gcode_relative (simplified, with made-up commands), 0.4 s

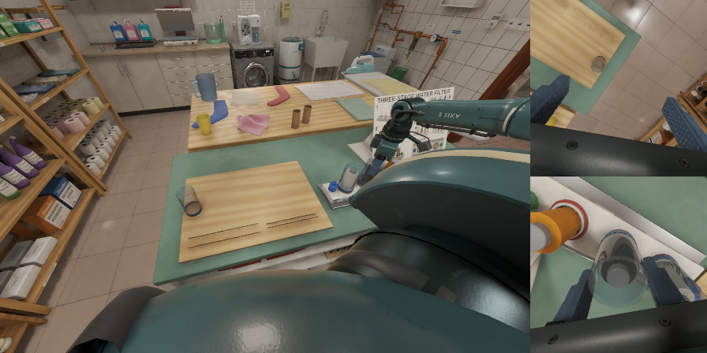R 265 -633 129, 0 0 -100, -38 93 0, 57. L 416 28 569, 0 0 -100, 0 100 0, 110. Base. Head -34 46. Camera 96 -46 564, 57 -39 -72, -57 -82 0

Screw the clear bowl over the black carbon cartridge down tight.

T1 G91 G1 X0.0 Y-0.3 Z1.8 A-0.2 B-0.2 C-7.4 S50.5
